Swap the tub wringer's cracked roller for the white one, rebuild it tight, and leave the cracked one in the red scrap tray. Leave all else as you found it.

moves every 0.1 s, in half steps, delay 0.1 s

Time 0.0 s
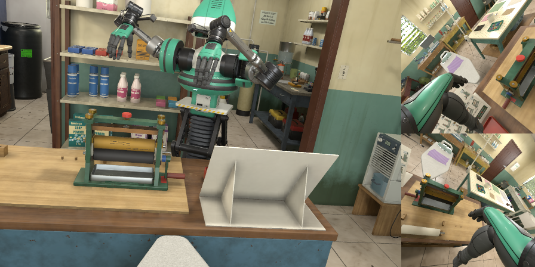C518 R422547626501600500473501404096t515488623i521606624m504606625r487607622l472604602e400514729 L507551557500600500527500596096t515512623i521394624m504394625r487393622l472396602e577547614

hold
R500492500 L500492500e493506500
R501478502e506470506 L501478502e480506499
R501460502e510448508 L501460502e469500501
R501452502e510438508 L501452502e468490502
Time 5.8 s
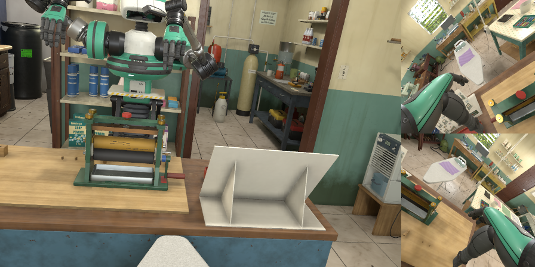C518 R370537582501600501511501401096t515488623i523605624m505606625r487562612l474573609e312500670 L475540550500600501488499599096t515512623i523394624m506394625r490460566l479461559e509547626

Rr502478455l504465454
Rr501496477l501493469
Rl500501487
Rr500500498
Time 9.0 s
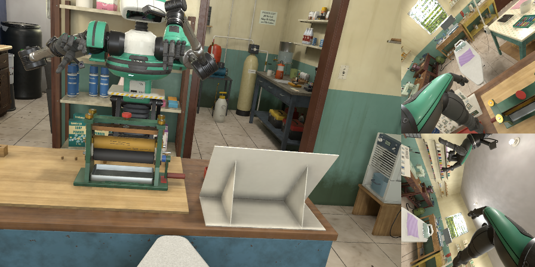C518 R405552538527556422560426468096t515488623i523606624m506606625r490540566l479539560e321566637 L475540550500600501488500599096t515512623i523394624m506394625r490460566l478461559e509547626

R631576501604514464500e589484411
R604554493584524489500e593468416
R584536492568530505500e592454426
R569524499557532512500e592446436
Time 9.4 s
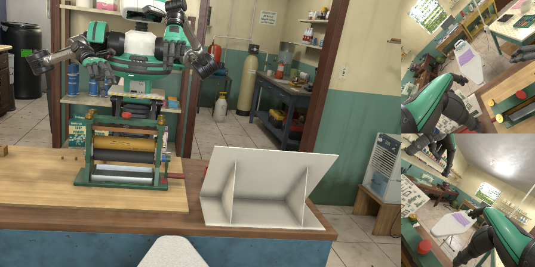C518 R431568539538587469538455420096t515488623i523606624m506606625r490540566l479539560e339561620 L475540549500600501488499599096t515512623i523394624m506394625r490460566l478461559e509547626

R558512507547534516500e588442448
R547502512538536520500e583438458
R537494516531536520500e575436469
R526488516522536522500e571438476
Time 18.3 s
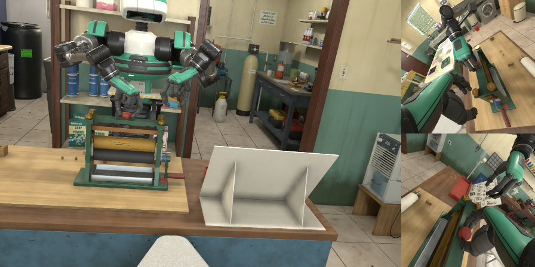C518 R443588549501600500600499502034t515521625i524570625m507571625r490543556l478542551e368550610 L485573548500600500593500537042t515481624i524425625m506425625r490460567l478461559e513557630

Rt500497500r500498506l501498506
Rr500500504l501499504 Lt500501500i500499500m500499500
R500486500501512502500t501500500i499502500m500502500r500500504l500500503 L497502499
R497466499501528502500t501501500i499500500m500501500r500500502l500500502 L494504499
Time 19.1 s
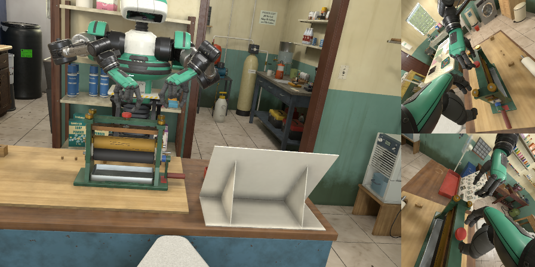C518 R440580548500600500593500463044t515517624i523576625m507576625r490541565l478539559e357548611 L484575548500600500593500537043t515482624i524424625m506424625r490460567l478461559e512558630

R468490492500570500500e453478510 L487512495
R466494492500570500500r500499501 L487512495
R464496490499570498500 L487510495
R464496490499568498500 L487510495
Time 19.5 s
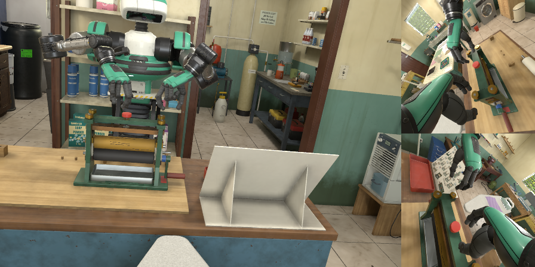C518 R433578546500600500565500424044t515517624i523576625m507576625r490540566l479539559e349544613 L481577546500600500593500536043t515482624i524424625m506424625r490460567l478461559e510558629

R466496492499568498500 L488510496500502500500
R466498489502570499500 L488510496
R468502488502570499500 L489508495
R471504489500570500500e520486494 L491508497
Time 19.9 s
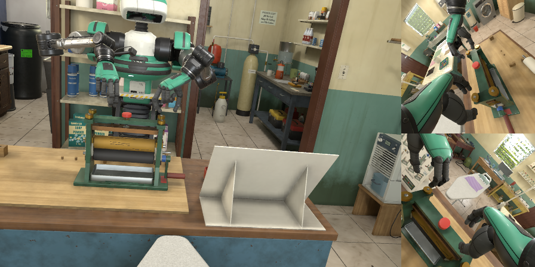C518 R427578544501600500528500404044t515517624i523576625m507576625r490540566l479539559e349543613 L479579546500600500594500535043t515482624i524424625m506424625r490460567l478461559e508559628

R471504489500568500500e522484493 L492508496
R471504489500568500500 L492506496
R471514489501570502500 L493514497500502500500
R474504486500570500500 L493502497
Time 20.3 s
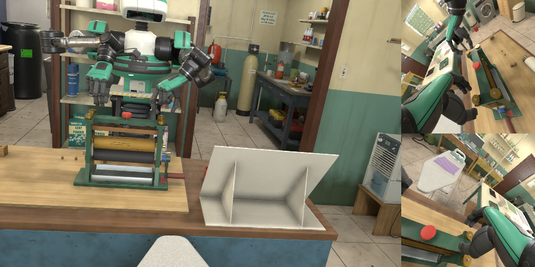C518 R421580542501600500481500402044t515517624i523576625m507576625r490540566l479539559e354541611 L477582545500600501594500535043t515482624i524424625m506424625r490460567l478461559e507559628

R473504485500570500500 L493502497
R471510486500568500500 L493506497
R473508489500566500500 L494504499
R476508490500560500500 L494504499
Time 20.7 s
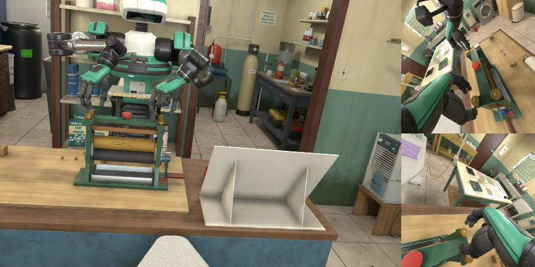C518 R415582538501600500434500425044t515517624i523576625m507576625r490540566l479539559e363542609 L476582544500600500594500534043t515482624i524424625m506424625r490460567l478461559e506559627

R484506494501542502500e535492498
Re519496499
hold
R500498500500500500500
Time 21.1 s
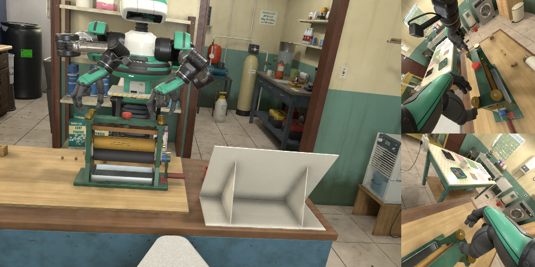C518 R413582537500600500421500438044t515517624i523576625m507576625r490540566l479539559e368541609 L475582544500600500594500534043t515482624i524424625m506424625r490460567l478461559e506559627

hold
hold
hold
R500516500t500504500i500497500m500497500 L500516500t500497500i500503500m500504500
R500532500t500505500i500498500m500498500 L498532501t500495500i500502500m500503499r500500499
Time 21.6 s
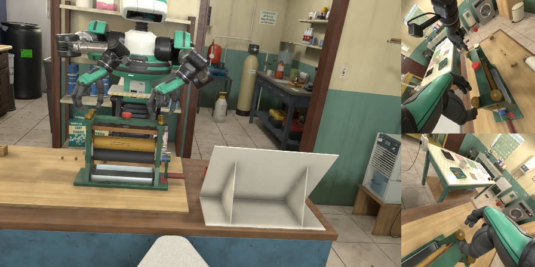C518 R413583537500600500421500439042t515518624i523575625m507575625r490540566l479539559e368542609 L475583544500600500594500534042t515481624i524425625m506425625r490460567l478461559e506559628

R499540498t501519497i500492499m499492498r500501498l500500498 L499538503t501482497i499509499m500509498r500500497l501499498
R499530498t500501500i501500500m499500500r500501500l500500501 L500528500t500500501i500500501m501500500r500500499l501500500
R500516500t501512497i500493499m500493499r500500499l500500499 L501516502t501489498i499507499m500506499r500500499l500500499
R498508501t499493501i500502500m500501501r500500501l500500501 L498508501t499507501i500498500m500498501r500500501l500500501
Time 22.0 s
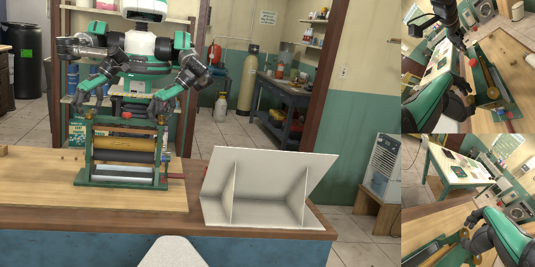C518 R413589537500600500421500439028t516527623i524570625m506571624r490541565l479539559e368545609 L475589544500600500594500534028t516473624i523429625m506430624r490460565l479461559e506562629

Ri500502501 Lm500498501r500500501l500500501
Rt500494501i500500501m500499501r500500501 Lt499504501i501501501m500501501
Rt500499501i500492501m500492501 Lt500501500i501509500m500508500
Rt501504500i500498500m500499500 Lt501494499i500501499m500502499
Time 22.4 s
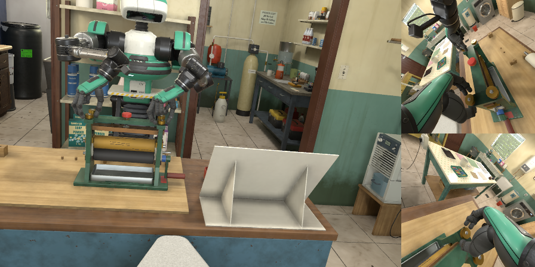C518 R412590537500600500421500439030t515522624i524568626m506567626r490540566l479539560e368545609 L475590544500600500594500534029t515477624i524433626m506433625r490460566l479461559e506563629

Rt502520496i499493498m500494497r500500498l500500498 Lt502480495i499506498m500507497r500499498l500500498
Rt500505500i500494500m500495500r500499500l501500500 Lt500496500i500504500m500504500r500499500l501500500
Rt499497500i500496500m500497501r500500501 Lt500504501i500501501m500499501r500500501l500500501
Rt501510497i499496498m500496498r499500500l501500500 Lt500494499i499500500m500502499r500500501l500500501
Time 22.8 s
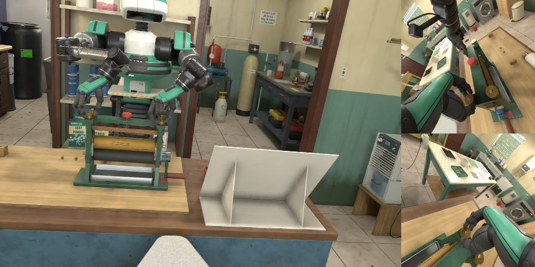C518 R412589537500600500421500439022t515526624i524564626m506564626r490540566l479539559e368545609 L475589544500600500594500534023t515473624i524436625m506435625r490459566l479461559e506562629

Rt503529489i498490495m500490494r500500497l500500498 Lt502475492i498508497m500509496r500500498l500499498
Rt505542480i498483493m499484491 Lt504462483i498516494m499516493r500500497
R500498500r500500497l500500497 Lt504462481i498517493m499517492r500500497l501499497
R499498498500496500500i497481493m499482491r500500497 L497498499500496500500t504462482i498519493m499520491r500500497
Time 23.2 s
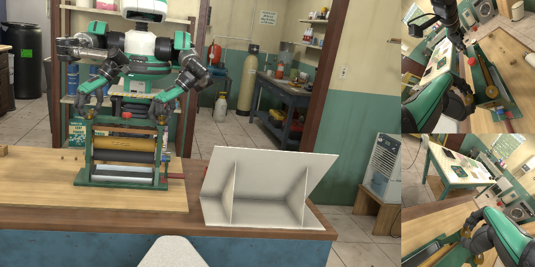C518 R413590537500600500421500439017t516531623i524563624m505564624r490540563l479539557e368545609 L476590544500600500594500534018t516469623i523437624m506435624r490459564l479460557e507563629

R498498497500474500500t504538482r500500497l501501498 L496498498500474500500r500500497l501500498
R498498497500448500500m501482492r500500497l501501498e444494506 L497498499500448500500r500500497l500500498
R496498498500416500500 L500498500500418500500t504462481i497516493r500500497l500500498
R497500499500394500500t505537482m501483492r500501497l500500498 L500500500500396500500t504463482i497515494m499519491l500500498
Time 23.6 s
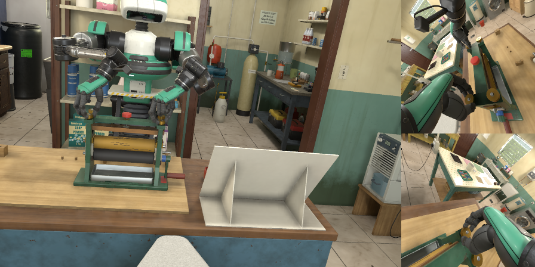C518 R413590537500600500444500417017t515530624i524563625m506564624r490540560l479540554e359544610 L475590544500600501579500562017t515469624i524438624m507436624r490460560l479460554e511569633

R497500499500382500500t505537483i497483494l500500498 L497500499500384500500t504465483m499518491r500499497l500499498
R497500499500380500500t505535484m499483493e413506532 L497500499500382500500t504466484i497514495m498518492l500499498
R499500498500384500500i497484494m498484493r500501499l500501499 L497500499500384500500t504466485
R499502498500388500500t503533485m498485493l500501499 L500500500500388500500t505467485r499499499l500499499
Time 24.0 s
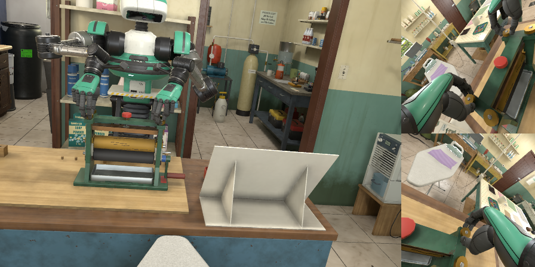C518 R412589537500600500511500401018t517530624i524563625m507564625r490541557l479540552e342546616 L475590544500600500520500598017t515469624i524438624m507436624r490459557l478459552e512576638

R499502498500392500500t502532486i497484494r499501499 L500500500500392500500
R499502498500394500500r499501499l500501499 L502500499501394502500
R499502498500400500500 L500500500503400501500e441474463
R500502500502408499500 L500500500502408499500e445462462
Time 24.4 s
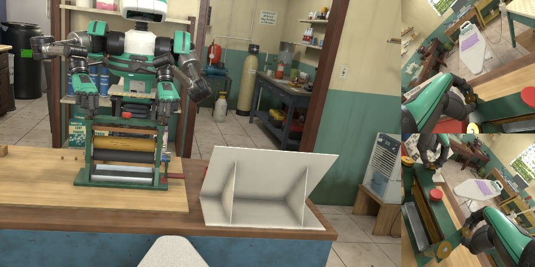C518 R412589537499600500575501434018t518530624i523564625m505563624r490542556l478542551e342549616 L475590544499600499449500586018t516469624i524438625m506436624r490458556l478458551e502575633

R500502500502418499500 L500500500503418498500t503468486m499517492r500499499
R500502500500426500500t500533485i498483493m500485493r500501499 L500500500503426498500
R500502500500444500500 L501500502502446499500
R501502502501470502500 L499500503502472499500
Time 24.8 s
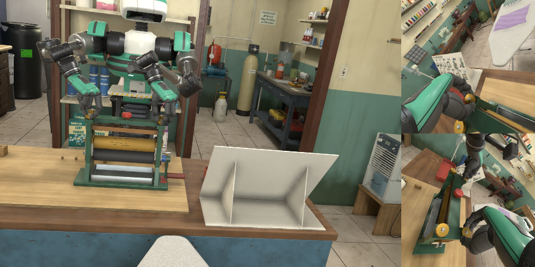C518 R412589537500600500599500486017t517530624i523564625m505563624r490543556l478542551e353549612 L475589544500600500410500544017t517469624i524438625m506436624r490457556l478458551e491568627

Rt501536483i498482493m500484492
hold
R498502501500500500500
hold
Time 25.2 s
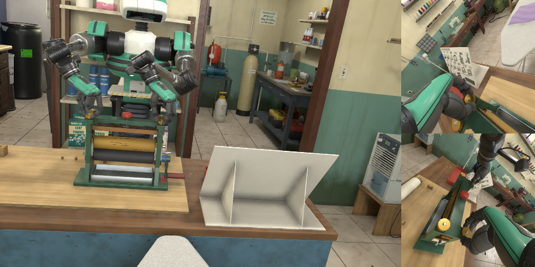C518 R412589537500600500600500490017t516531623i524563625m505563624r490543556l478542551e355549611 L475589544500600500409500541017t517469624i524438625m506436624r490457556l478458551e490567627

hold
Rt501528488i497486495m500487494 Lt501475491i498511496m500513495
R500502500t500510498i499495499m500495499 Lt500491498i499504499m500505499
Rt500499500i500501500m500501500 L501500502t500501500i500499500m500499500
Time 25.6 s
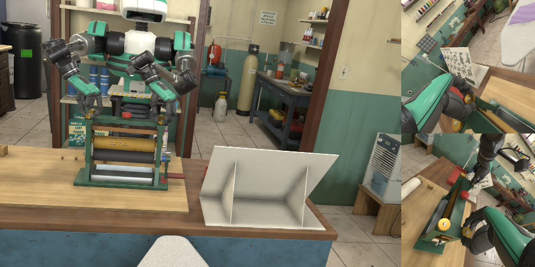C518 R413589537500600500600500490019t515529624i524564625m505563624r490543556l478542551e355549611 L475589544501600500409501541019t517470624i524437625m506435625r490457556l478458551e490567627

Ri500501500 Lt500501500i500499500
Rt501499500i500502500m500502500 Lt500501500i500499500m500498500
Rt500499500i500502500m500502500 Lt500501500i500498500m500498500
Rt500498500i500503500m500503500 Lt500503500i500497500m500497500
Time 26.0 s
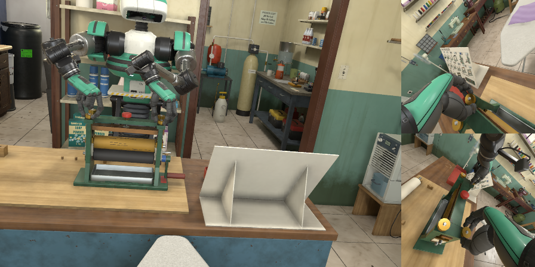C518 R412589537500600500600500490023t516528624i524566625m505566624r490543556l478542551e355549611 L475589544500600500409500541023t517472624i524435625m506433625r490457556l478458551e490567627

Lt499503500m500498500
R500498500500504500500t500496500i500503500m500503500r500500501l500500501 L500500500498504501500t499504500i500497500r500500501l500500501
R500498500500526500500t500494500i500505500m501505500r500499504l500498504 L498498501498524501500t499505500i500495500m500496500r500500503l501502503
R500498500500552500500r500497505l500499503e445500518 L499498503500550500500r500501503l501503504
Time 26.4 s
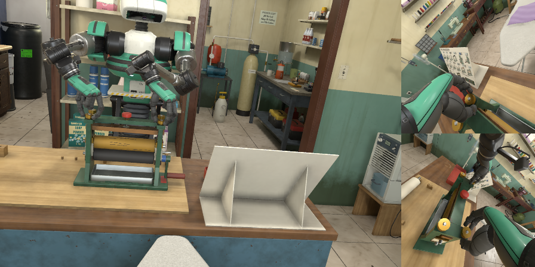C518 R412590537500600501598500479033t515522624i524571625m505571624r490542558l478541553e353549612 L475589544500600500413500550033t516478624i524429625m506429625r490458558l478459553e491568627

R500498500499578498500m501503501r500498506l501498505 L501498502500578500500t499503500r500502506l500501504e577520525
R501496502499592498500m501501501r500499503l500500503 L501500502500594500500t499501500r500501504l500500503
R502498503499600498500r500500502l500500502 L502500503500602500500i499499500r500500504l500500503
R504498502499602498500r500500502l500500502e473492513 L501500502500604500500r500500502
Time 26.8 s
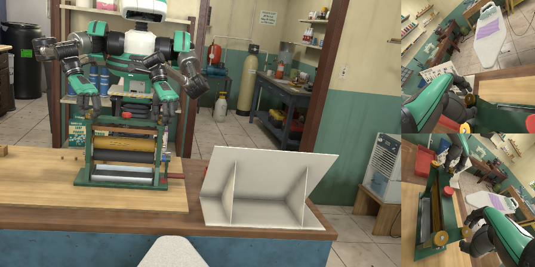C518 R412590537499600501573501432037t515521624i524573625m506573625r490540562l478540557e341548616 L475590544501600501452500588037t515479624i524428625m506428625r490459563l478460557e506573633

R503498501499606498500 L503498501498606501500m500499500r500500502l500500502
R502498499499612498500r500500502 L502500499499612503500r500500502l501500501
R502498499499618498500t500504501i499496501m500495500r500500502l501499502 L502500499499616503500t500495500i500504500m500504500r500501502l501501501
R502498499499620498500 L502498499499620503500
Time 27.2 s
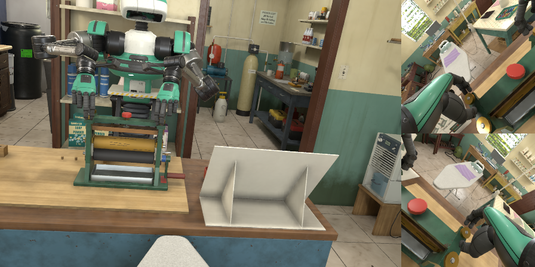C518 R412590537501600500496500400033t515522624i524571626m506570625r490540565l478539559e344546615 L475590545501600501536499593033t515477624i523429625m506429625r490460566l479461559e516573638

R502498499500614500500t500504500i500495500m500495500 L502496499498612501500i500504500m500504500
R500498500501602502500t500505500i500494500m500495500 L501496497499600503500t500496500i500504500m500504500
R500500500501586502500t500502500i500498500m500499500 L499498498499584503500i500504500m500504500
R498500501501576502500t500508498i499497499m500498499r500500499l500500499 L497498499499574503500t500496500i500504500m500504500
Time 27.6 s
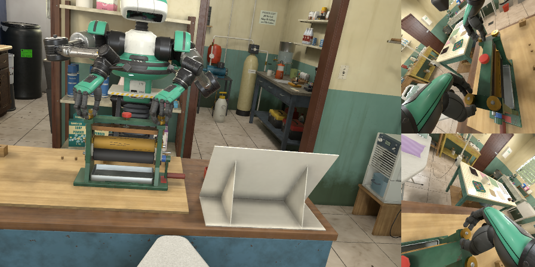C518 R413589537501600500440500420025t515525625i524566626m506565625r490540566l479539560e360546610 L475590544500600500582500557024t515473624i523433625m506434625r490460566l479461559e513566633

R499500503501546502500t501515496i499494498m500495498r500500497l501500497e552492491 L498500501500546500500i500501500m500501500
R499500503501498502500t502520494i499492497m500492497 L498498501500496500500t501490497i500503499m500503498r500500497l500499498
R498498501501446502500r500500497l501500497 L500500500500444500500t501483494i499506498m500506497l501500497
R496498501501408502500t502518495i499493498m499491497r500500497l501500497 L500498500500408500500t501483494m500507497r500500497l501500497
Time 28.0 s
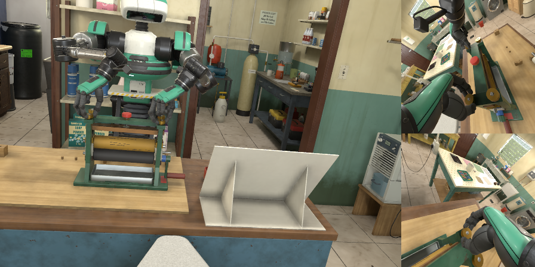C518 R413590537500600500443500418019t515529624i523563624m506564625r490540562l479539556e361546610 L476590544500600500580500561020t516470623i523436625m506434624r490460563l479461557e512566632

R497498499503388501500r500500497e401504526 L498498501500390500500t501483495i499508498m499510497r500500497l501499498
R497500499503380501500r500500497l500500498 L497498499500382500500r500500497l501500498
R497500499501380502500m500493497r500501497l500500498 L497498499500380500500r500500497l500500498
R497500499500382500500t499516496i500494499m500494498l500501498 L499498498500382500500r500500497l500500498
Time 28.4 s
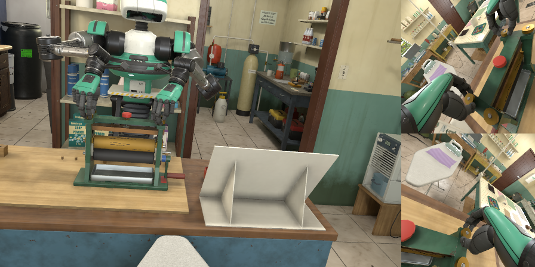C518 R413590537499600501509501400019t517529624i523563624m506563625r490540559l479539554e344547615 L475590544500600500522500598019t516469624i524436625m505435625r490460560l479461555e516572638

R496500498500386500500t498513496i500495499m500495498r500501498e465506516 L500498500500386500500t500486496i499507498m500509497l500500498
R496502498502390499500t498512496i500496499m500496498l500501499 L500498500500392500500t500487496i499506498m500508497r500499498l500499498
R496502498500394500500t498509497i499497499m500497498r500501499l500501499 L500500500502396499500t500488496r500499498e437484463
R498502497502404499500t497508498m500497499 L500500500502404499500t500489497i499505499l500499499
